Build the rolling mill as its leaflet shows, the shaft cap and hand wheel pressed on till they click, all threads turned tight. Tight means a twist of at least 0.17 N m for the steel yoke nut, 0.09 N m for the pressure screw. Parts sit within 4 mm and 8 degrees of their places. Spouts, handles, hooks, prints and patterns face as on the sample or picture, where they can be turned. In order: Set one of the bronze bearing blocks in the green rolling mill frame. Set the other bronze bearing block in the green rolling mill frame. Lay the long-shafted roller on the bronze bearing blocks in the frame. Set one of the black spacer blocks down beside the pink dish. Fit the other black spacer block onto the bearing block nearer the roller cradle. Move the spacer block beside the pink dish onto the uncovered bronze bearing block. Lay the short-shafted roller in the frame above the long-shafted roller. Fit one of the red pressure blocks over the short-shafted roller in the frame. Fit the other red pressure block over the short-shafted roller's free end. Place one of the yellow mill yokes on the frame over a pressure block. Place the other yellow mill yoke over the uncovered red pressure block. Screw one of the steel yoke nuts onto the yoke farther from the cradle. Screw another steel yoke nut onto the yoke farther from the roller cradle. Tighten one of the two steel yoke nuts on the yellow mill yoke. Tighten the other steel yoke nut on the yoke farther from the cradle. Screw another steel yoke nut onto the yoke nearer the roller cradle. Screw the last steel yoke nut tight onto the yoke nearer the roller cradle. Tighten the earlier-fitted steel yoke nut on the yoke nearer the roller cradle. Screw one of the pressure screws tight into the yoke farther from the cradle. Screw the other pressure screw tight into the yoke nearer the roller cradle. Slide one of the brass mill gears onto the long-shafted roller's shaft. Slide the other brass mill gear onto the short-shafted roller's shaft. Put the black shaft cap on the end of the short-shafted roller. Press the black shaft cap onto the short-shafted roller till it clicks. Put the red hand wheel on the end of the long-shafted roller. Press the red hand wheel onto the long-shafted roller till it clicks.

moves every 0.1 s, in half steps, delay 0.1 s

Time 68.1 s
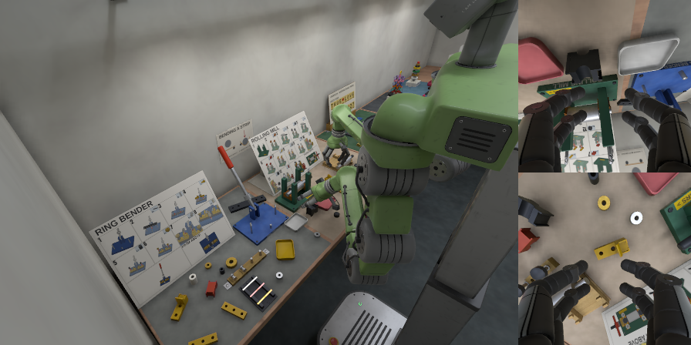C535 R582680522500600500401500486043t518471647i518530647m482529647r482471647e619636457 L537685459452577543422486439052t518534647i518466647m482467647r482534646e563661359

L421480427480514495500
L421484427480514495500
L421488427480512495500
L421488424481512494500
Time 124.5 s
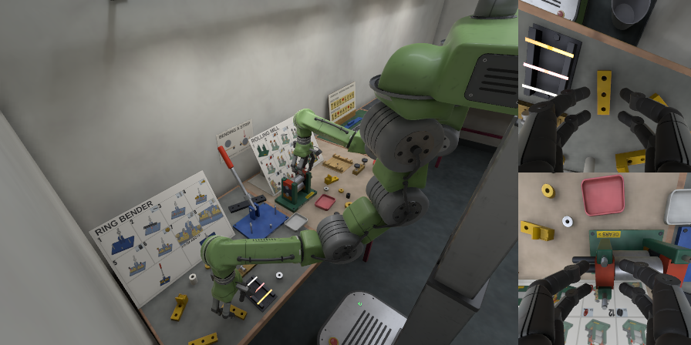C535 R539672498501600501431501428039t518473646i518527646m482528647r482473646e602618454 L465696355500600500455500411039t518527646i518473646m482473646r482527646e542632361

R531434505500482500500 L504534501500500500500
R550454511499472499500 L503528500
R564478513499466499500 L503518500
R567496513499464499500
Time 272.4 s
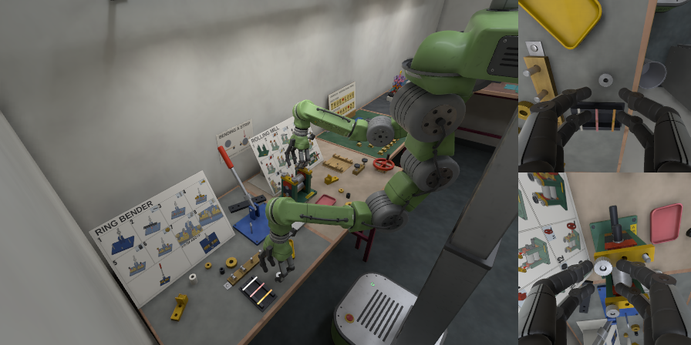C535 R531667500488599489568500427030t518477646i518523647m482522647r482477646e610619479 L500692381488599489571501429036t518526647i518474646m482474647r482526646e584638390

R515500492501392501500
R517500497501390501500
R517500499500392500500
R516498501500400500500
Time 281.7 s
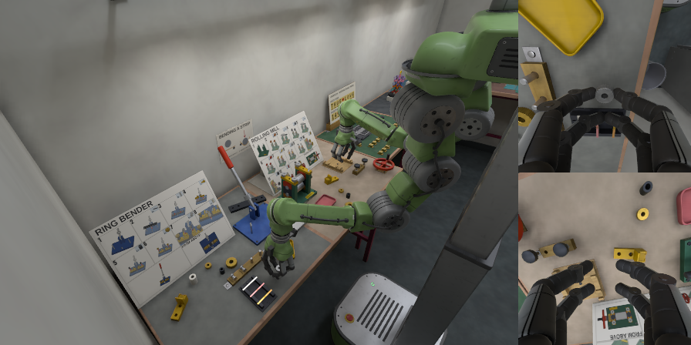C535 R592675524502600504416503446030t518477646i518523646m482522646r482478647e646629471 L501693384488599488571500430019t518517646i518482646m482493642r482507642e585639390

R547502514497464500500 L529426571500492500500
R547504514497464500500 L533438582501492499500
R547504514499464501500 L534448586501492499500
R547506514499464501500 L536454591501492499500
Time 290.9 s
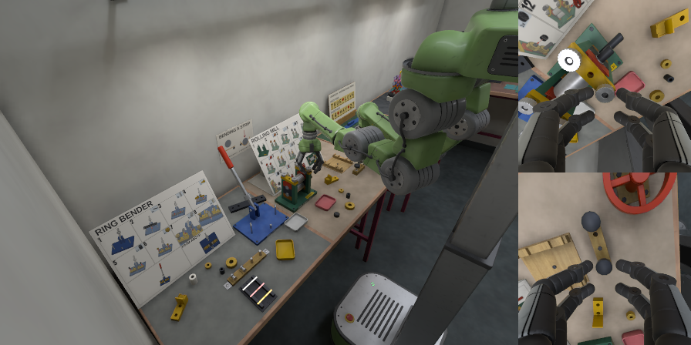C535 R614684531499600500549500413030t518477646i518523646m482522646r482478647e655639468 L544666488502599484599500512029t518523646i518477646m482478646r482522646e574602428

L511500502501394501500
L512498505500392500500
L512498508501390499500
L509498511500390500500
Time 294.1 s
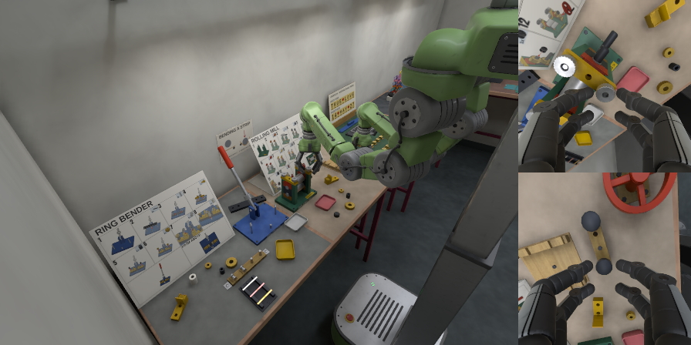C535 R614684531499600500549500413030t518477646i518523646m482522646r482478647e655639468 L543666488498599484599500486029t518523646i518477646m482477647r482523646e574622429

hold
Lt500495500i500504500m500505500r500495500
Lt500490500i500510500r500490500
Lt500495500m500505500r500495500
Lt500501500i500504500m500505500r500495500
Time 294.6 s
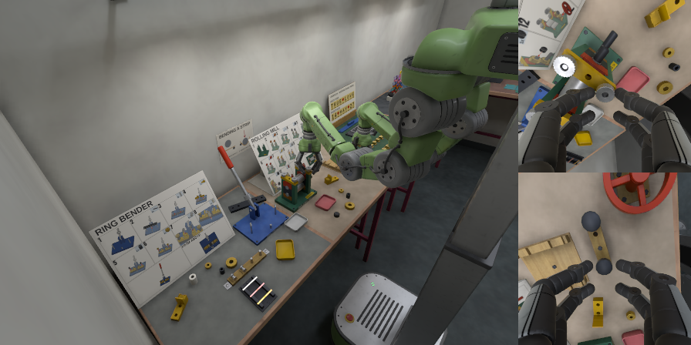C535 R614684531499600500549500413030t518477646i518523646m482522646r482478647e655639468 L543666488498599484599500486022t518519647i518481646m482480647r482519647e574622429

L500498497i500499499m500505500r500497500
L500498497501506501500t500492497i500510496m500508497r500491497
L496498499501536501500t500478491i500529487m500525488r500474487
L493498502500570500500t500467483i500542474m500537475r500462474
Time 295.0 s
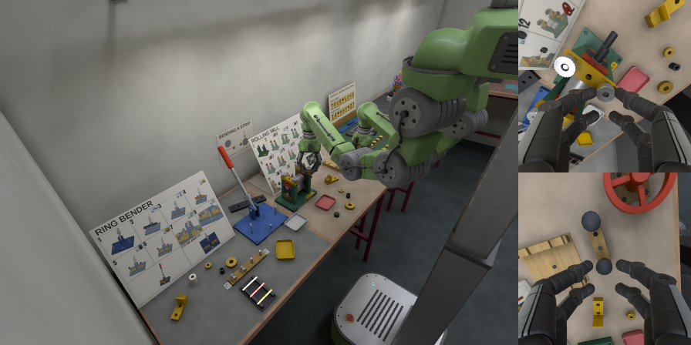C535 R614684531499600500549500413030t518477646i518523646m482522646r482478647e655639468 L543666488497599484599500484021t518519647i518482646m482486646r482513646e574622429

L490498505500594500500t500466481i500544471m500533477r500467476
L489498506500604500500t500468482i500542473m500529480r500471480
L490498507500608500500t500471484i500539476m500526483r500474483
L493498510500608500500t500472486i500538479m500525485r500476485
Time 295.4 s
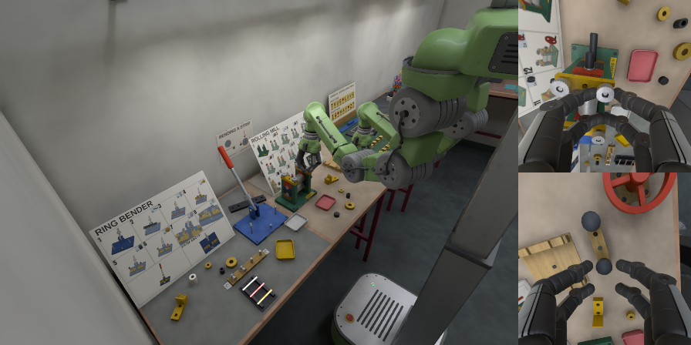C535 R614684531499600500549500413030t518477646i518523646m482522646r482478647e655639468 L541666490489599489571500429017t518517646i518484646m482494642r482504642e575623427

L495498512500608500500t500473487i500537480m500524486r500477486
L498498511500610500500i500536480m500523486
L500498511500610500500t500474487r500478486e504498481
Re500496500 L503498511500608500500t500475488i500535481m500522487r500479487e504494481
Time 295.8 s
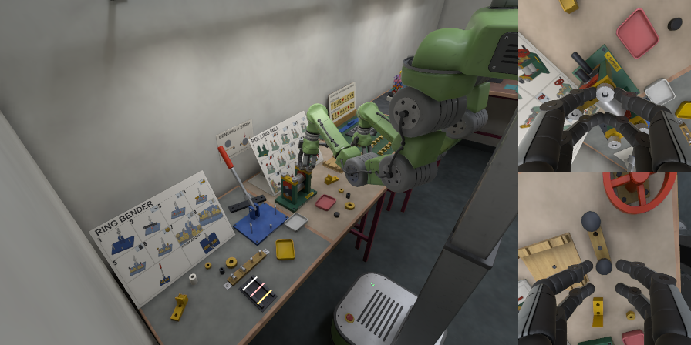C535 R614684531499600500549500413030t518477646i518523646m482522646r482478647e654639468 L540666493484599500498500400017t519516646i518484646m482494642r482504642e577624423

L507500510500608500500i500534482m500521488r500479488
L509500508500610500500t500476488m500520488r500480488
L510498507500610500500t499476489m500520489
L513498504500608500500t499477489i500533483
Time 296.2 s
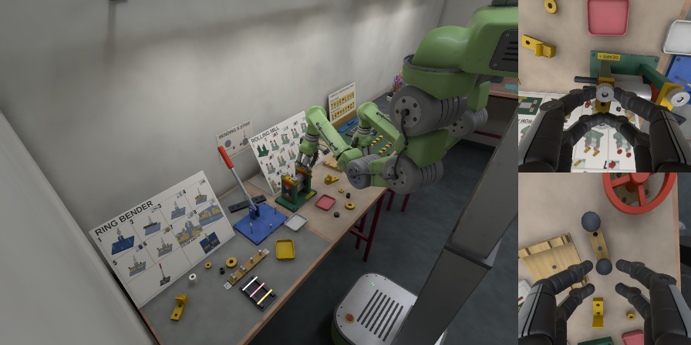C535 R614684531499600500549500413030t518477646i518523646m482522646r482478647e655639468 L541666496489599512427500432017t519517646i518484646m482494642r482504642e577623420

L513498501500608500500
L514498499500610500500m500519489r500481489
L514500497500610500500
L512498492500610500500
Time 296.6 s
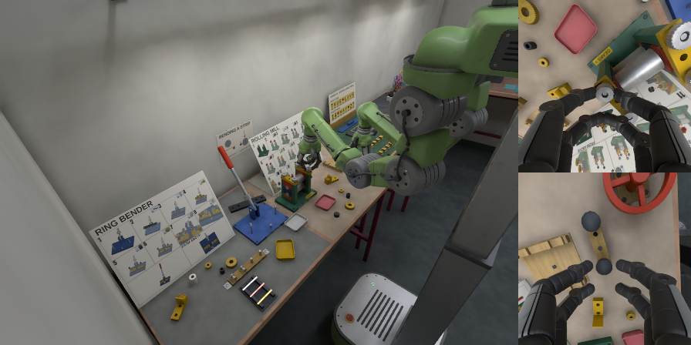C535 R614684531499600500549500413030t518477646i518523646m482522646r482478647e655639468 L544666497501599516400500505017t518517646i518483646m482494642r482504642e576622419

L512498490500610500500
L511500488500610500500
L508498486500610500500
L505498486500610500500
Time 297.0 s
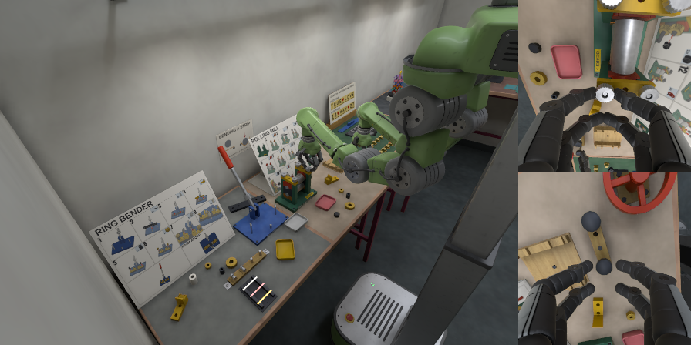C535 R614684531499600500549500413030t518477646i518523646m482522646r482478647e655639468 L547666495512599510435500576017t518516646i518483646m482494642r482504642e574617421

L504500484501610501500
L501498484501610501500
L497498483500610500500
L495498485500610500500
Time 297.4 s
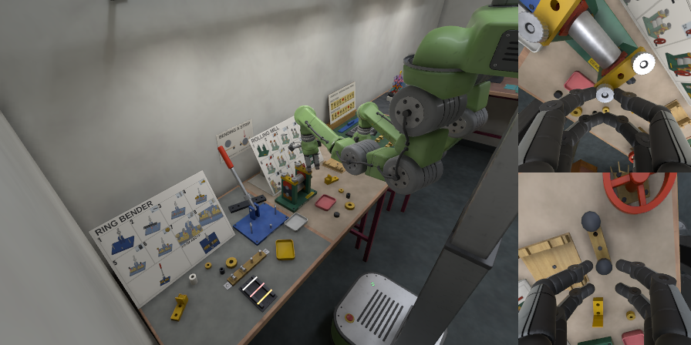C535 R614684531499600500549500413030t518477646i518523646m482522646r482478647e655639468 L548666492516599499510500600017t518517646i518483646m482494642r482504642e573611424

L492500485500610500500
L490498488500610500500
L488498489500610500500
L487500491501608501500
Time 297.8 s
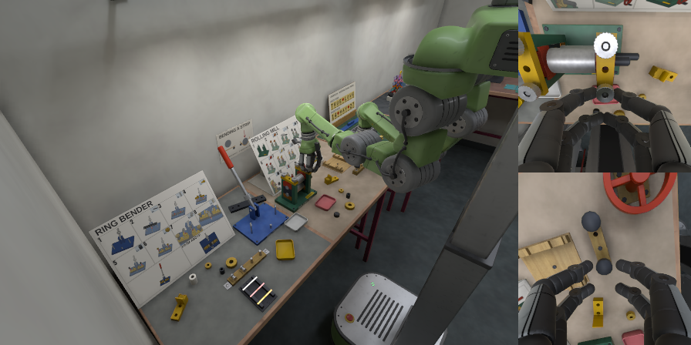C535 R614684531499600500549500413030t518477646i518523646m482522646r482478647e655639468 L547666489510599487578500562017t518517646i518484646m482494642r482504642e573604427

L488498495500600500500
L489498498500586500500
L493500499500552500500
L497498497500520500500
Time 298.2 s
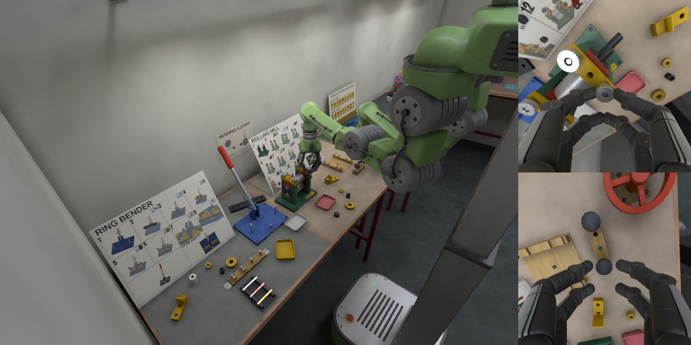C535 R614684531499600500549500413030t518477646i518523646m482522646r482478647e655639468 L544667488499599484600500494017t518517646i518484646m482494642r482504642e574601427

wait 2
Lt501482492i499525488m500515492r500486492
Lt500494498i500509497m500505498r500495498
Lt500501500i500499500m500499500r500501500
Li500499500m500499500r500501500
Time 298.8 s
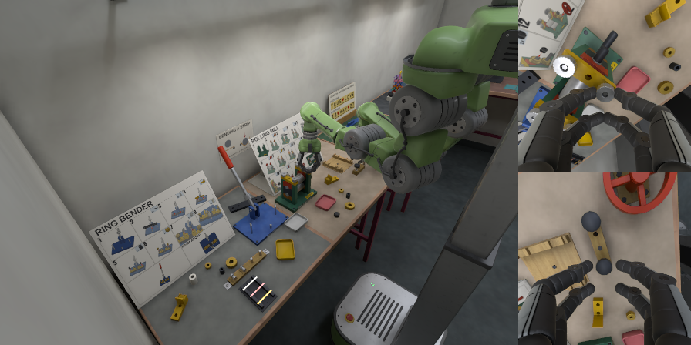C535 R614684531499600500549500413030t518477646i518523646m482522646r482478647e655639468 L543666488497599484599500485020t518518647i518483647m482493643r482505643e574600427

Lt500501500i500498500m500499500r500501500
Lt500501500i500498500m500498500r500502500
Lt500505500i500495500m500492501r500508501
Lt500506499i500496500m500490502r500512502
Lt500503500m500489503r500512503
Lt500499500m500492502r500509502
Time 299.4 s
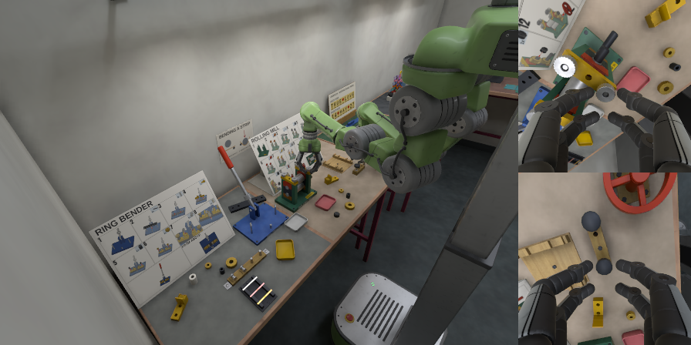C535 R614684531499600500549500413030t518477646i518523646m482522646r482478647e655639468 L543666488497599484599500486031t518525646i518478647m482484644r482515644e574600427

L501500499500494500500r500506502
L506500497500464500500m500497501
L510500498501430501500
L514500499501406501500
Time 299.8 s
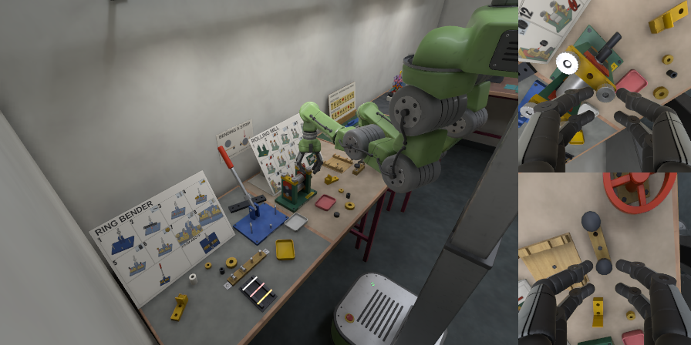C535 R614684531499600500549500413030t518477646i518523646m482522646r482478647e655639468 L544667488500599484600500503030t518523647i518477647m482478646r482522647e574601427

L513498501501396499500
L513498504501392499500
L512498508500390500500
L509500508500390500500
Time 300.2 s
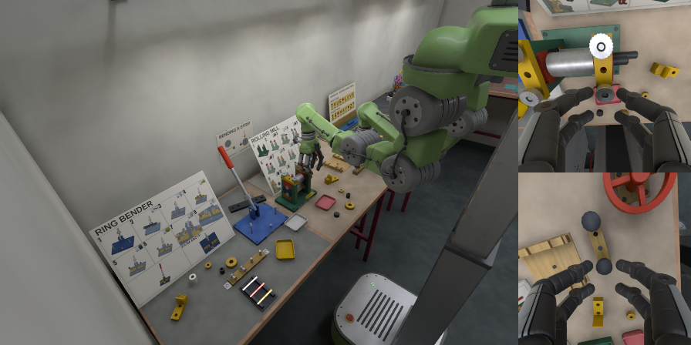C535 R614684531499600500549500413030t518477646i518523646m482522646r482478647e655639468 L547667490511599489570500571030t518523647i518477647m482477647r482522647e573605427

L506498511500392500500
L503498511500392500500
L500500511500390500500
L496500507500390500500
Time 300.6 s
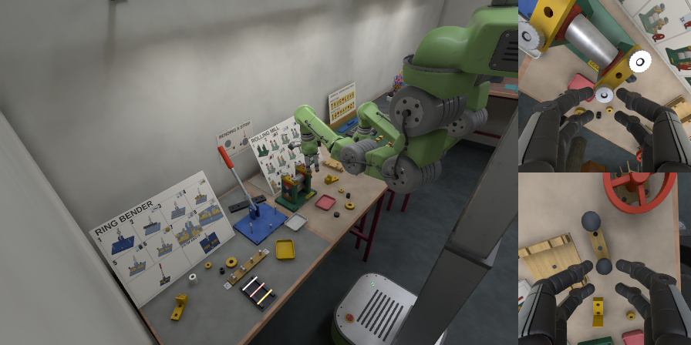C535 R614684531499600500549500413030t518477646i518523646m482522646r482478647e655639468 L548666493516599500497500600030t518523647i518477647m482477647r482522647e573612424

L492498506501390501500
L489498503501390501500
L486500498501390499500
L488500495501390499500
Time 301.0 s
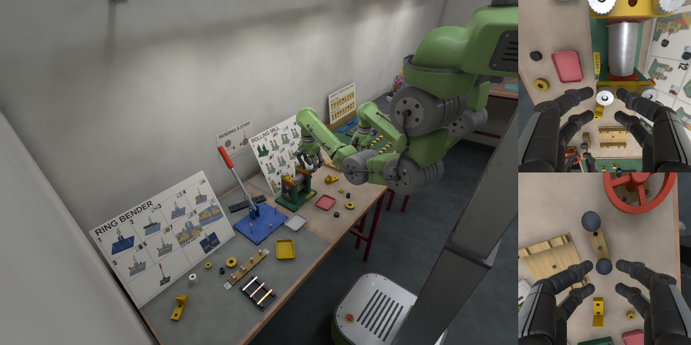C535 R614684531499600500549500413030t518477646i518523646m482522646r482478647e655639468 L546666495510599512426499567030t518523647i518477647m482477647r482522647e574619420

L491500495500392500500
L496498496500392500500
L497498497500390500500
L497498497500390500500
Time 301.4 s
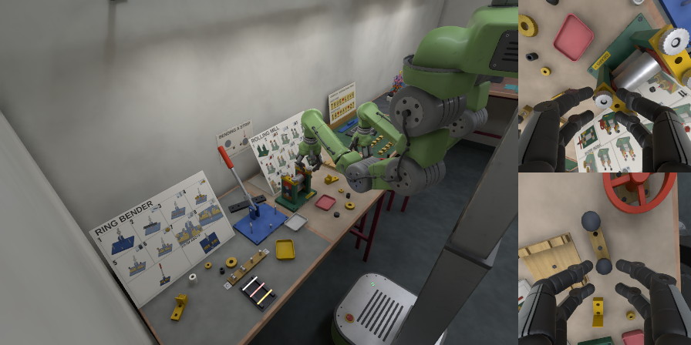C535 R614684531499600500549500413030t518477646i518523646m482522646r482478647e655639468 L544666494499599516400500493030t518523647i518477647m482477647r482522647e577625417

L497500497500390500500
L498500496500390500500
L498498496500390500500
L498498496500390500500
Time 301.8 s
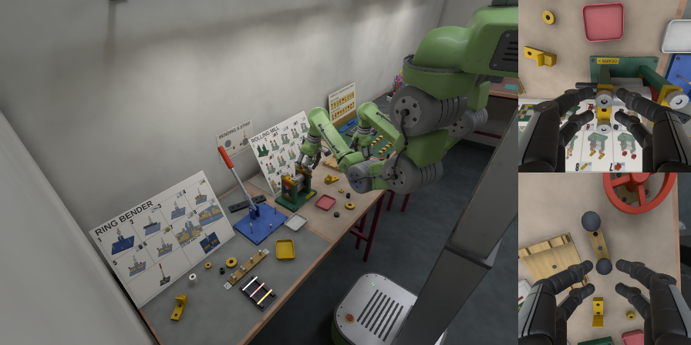C535 R614684531499600500549500413030t518477646i518523646m482522646r482478647e655639468 L543667494487599510436500423030t518523647i518477647m482477647r482522647e578627418

L500498494500390500500
L500498492501390501500
L501498493501392501500
L497498492501392499500
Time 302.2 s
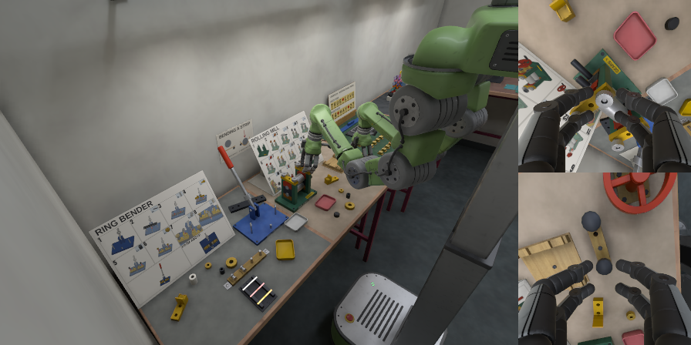C535 R614684531499600500549500413030t518477646i518523646m482522646r482478647e655639468 L542666492483599498511500401030t518523647i518477647m482477647r482522647e578626423

L495500487501392499500
L498500485500390500500
L501498484500392500500
L505498486500400500500
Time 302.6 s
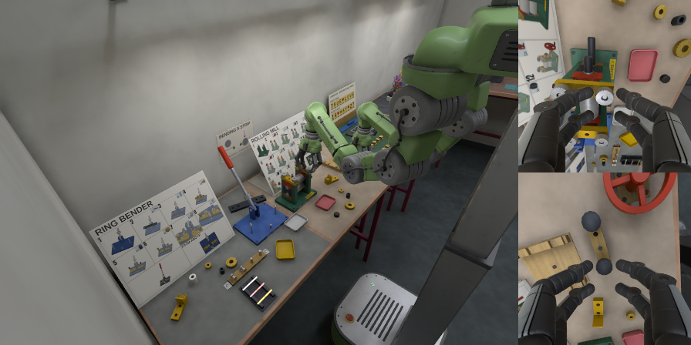C535 R614684531499600500549500413030t518477646i518523646m482522646r482478647e655639468 L542667490490599487580500439030t518523647i518477647m482477647r482522647e575625428

L507498490500414500500
L507498493500448500500
hold
hold
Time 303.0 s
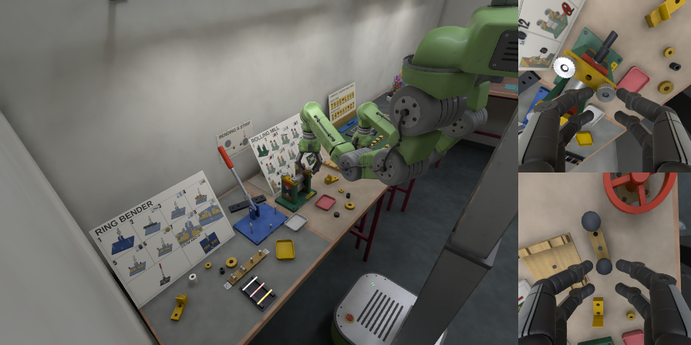C535 R614684531499600500549500413030t518477646i518523646m482522646r482478647e655639468 L543666488498599484599500486030t518523647i518477647m482477647r482522647e574623429

hold
L500500500t500494500i500506500m500506500r500494500
Lt500489500i500511500m500511500r500489500
Lt500491497i500513496m500513496r500487496
Lt500480490i500528486m500527486r500473486
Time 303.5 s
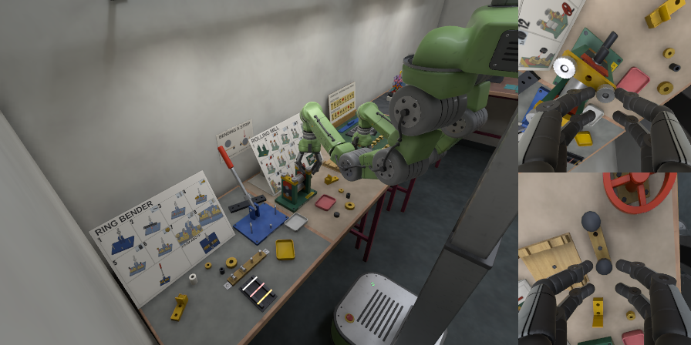C535 R614684531499600500549500413030t518477646i518523646m482522646r482478647e655639468 L543667489498599484599500486021t518519647i518481647m482482647r482518647e574623429

Lt500469481i500542471m500538473r500463473
L499498499501506501500t500467480i500544469m500533476r500467476
L496496499501534501500t500465480i500546468m500533477r500467477
L492496500500566500500
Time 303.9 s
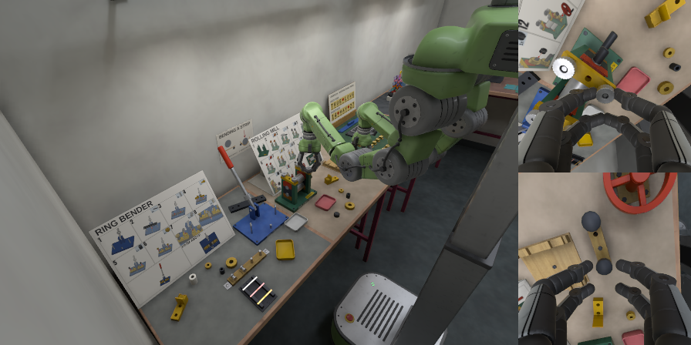C535 R614684531499600500549500413030t518477646i518523646m482522646r482478647e655639468 L543667489497599484599500484017t518517646i518484646m482495641r482505640e574623429

L489496503500590500500
L489496506500600500500m500533476r500467476
L490496507501604501500
L492496509501604501500
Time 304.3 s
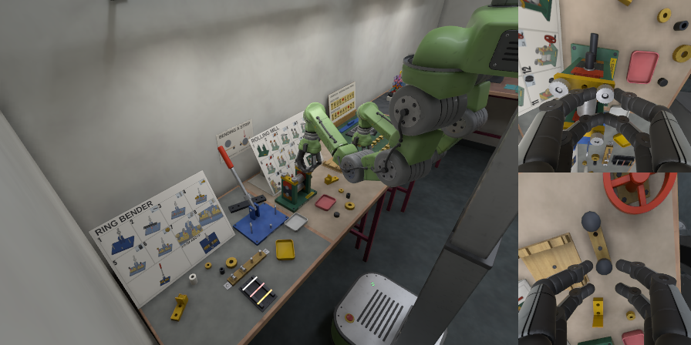C535 R614684531499600500549500413030t518477646i518523646m482522646r482478647e655639468 L541667490489599488573500431017t518516646i518484646m482495641r482504641e575624427

L493496510500604500500
L495496512500604500500
L499496513500604500500
L502496513500604500500
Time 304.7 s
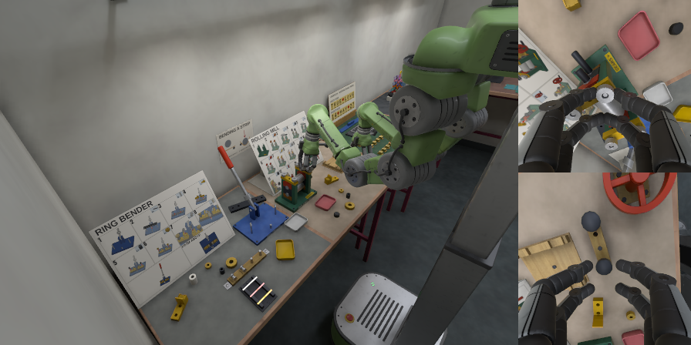C535 R614684531499600500549500413030t518477646i518523646m482522646r482478647e655639468 L540667493484599499504500400017t518516646i518484646m482495641r482504641e577625424

L503498511501604499500
L506496511501604499500
L509496508500604500500
L510496507500604500500
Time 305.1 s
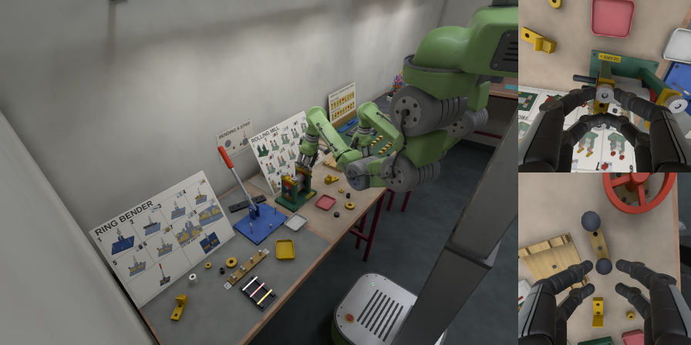C535 R614684531499600500549500413030t518477646i518523646m482522646r482478647e655639468 L541667496488599511433500426017t518516646i518484646m482495641r482504641e577626420

L512496505500604500500
L513498504500606500500
L514498499500606500500
L514498497500604500500
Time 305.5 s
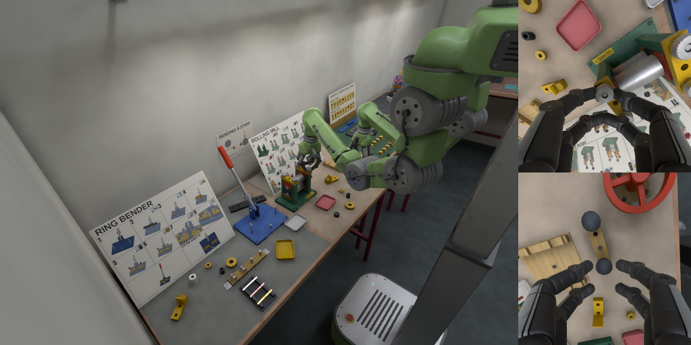C535 R614684531499600500549500413030t518477646i518523646m482522646r482478647e654639468 L544667497498599516400500493016t518516646i518483646m482495641r482504641e576624419

L513498495500604500500
L512496492500604500500
L510496490500598500500
L507498490500584500500
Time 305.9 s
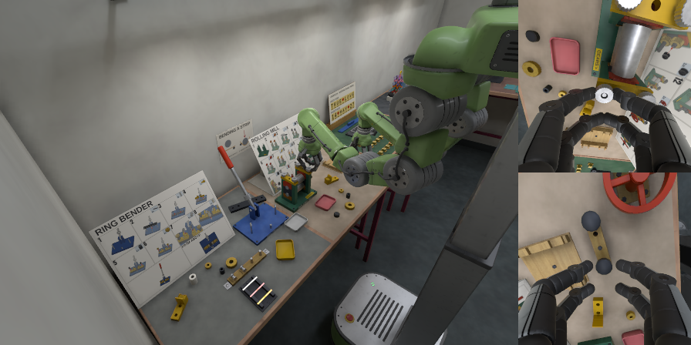C535 R614684531499600500549500413030t518477646i518523646m482522646r482478647e655639468 L547667496510599513423499564016t518515646i518483646m482495641r482504641e574621421

L504498493500550500500
hold
hold
hold
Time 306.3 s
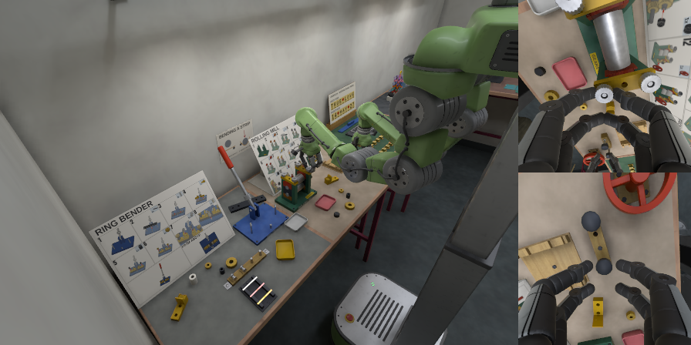C535 R614684531499600500549500413030t518477646i518523646m482522646r482478647e655639468 L548667495514599508454499589017t519515646i518483646m482495641r482504641e574618422

L501498496500524500500
L504498493500548500500
L503498491500558500500
L501498490500556500500t499468481i500548466
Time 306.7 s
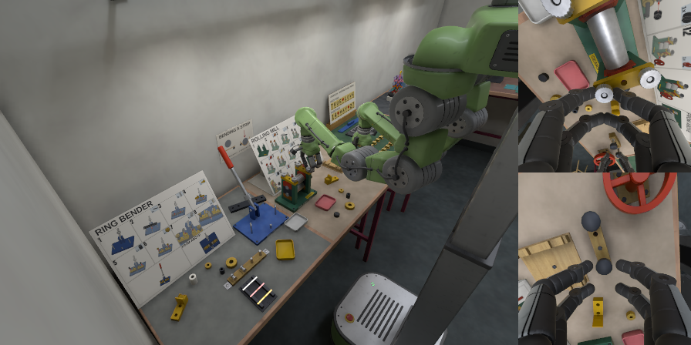C535 R614684531499600500549500413030t518477646i518523646m482522646r482478647e655639468 L548667494515599505469500595017t519515646i518483646m482495641r482504641e573617423

L497498492499536501500
L494498495500514503500i500549464
L493498496501504501500
hold
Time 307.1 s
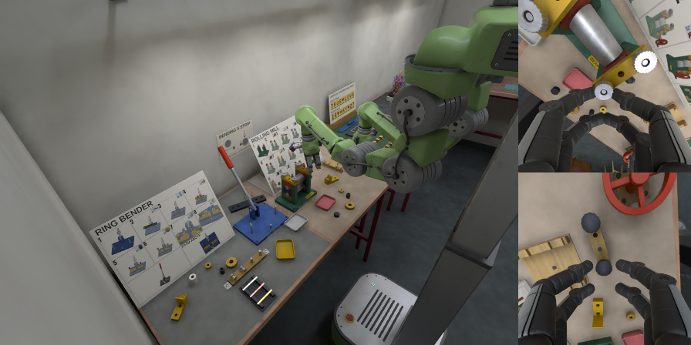C535 R614684531499600500549500413030t518477646i518523646m482522646r482478647e655639468 L549667493516599501494500600016t518514645i518482647m482495641r482504641e573614424

L490498496501504501500
L491498495500522503500
L491498492500538503500
L488498492501530501500
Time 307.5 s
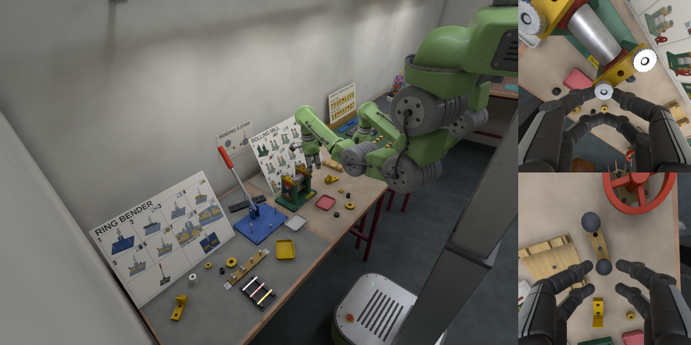C535 R614684531499600500549500413030t518477646i518523646m482522646r482478647e655639468 L550667493517599499500500600016t518514645i518483647m482495641r482504641e573614424

L483498498503512503500i500545467m500532476r500468476
Lt502472483i500542469m500531477r500469477
Lt502480488i500535476m500532478r500468478
Lt501488494i500532479m500530481r500470481
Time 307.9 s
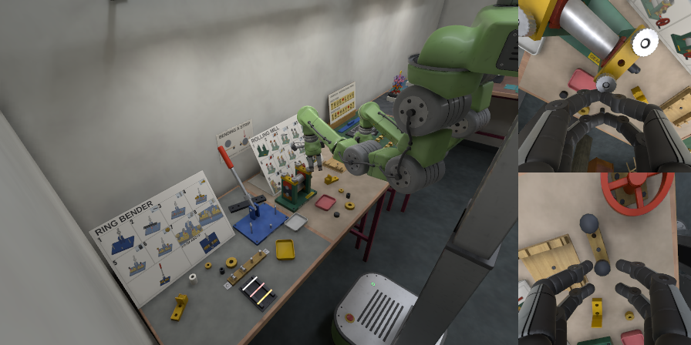C535 R615684531499600500549500413030t518477646i518523646m482522646r482478647e655639468 L552667491517598498513500599000t517499638i518494643m482495641r482504641e573613424

Lt501496499i500522487m500520489r500480489
L472502507t501513505i500501498m500499500r500502500
Lt501525507i500485502m500483504r500518504
Lt501528508i500482502m500481504r500519504
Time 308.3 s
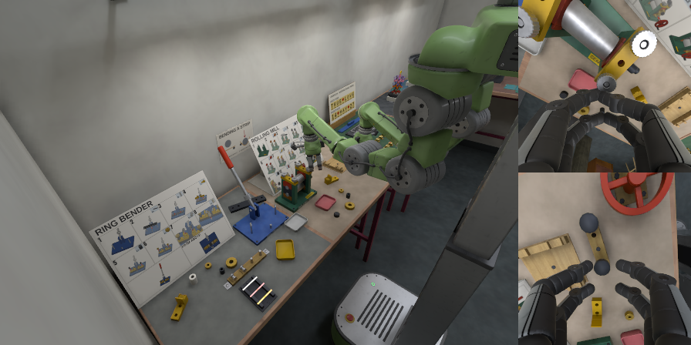C535 R615684531499600500549500413030t518477646i518523646m482522646r482478647e654639468 L552666491517598498513500599000t516498639i518492645m482494643r482505643e573613424

Lt503530509i500483502
Lt503522505i500489501
Lt502504501i500498500
L505494494t501496499i500502500
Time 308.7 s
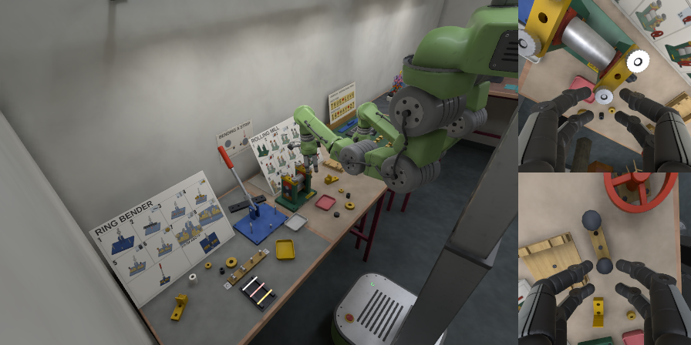C535 R613684531500600500549500413030t518477646i518523646m482522646r482478647e654639468 L547667493516599498513500599041t518530647i518473647m482477646r482523646e572613425

L510476493t500493499
L504464496500496500500
L499472504500478500500i500501500
L491488513500454500500i500501500
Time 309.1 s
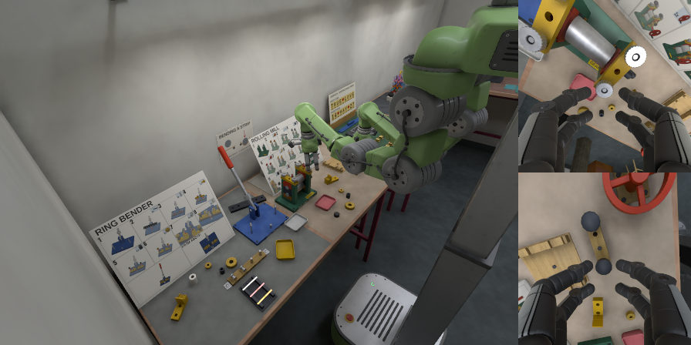C535 R614684531499600500549500413030t518477646i518523646m482522646r482478647e655639468 L548663492516599498512500599035t519525647i518475647m482476646r482524646e572611425

L487498520500426500500
L481498526500404500500
L480498525500394500500
L478498523500390500500
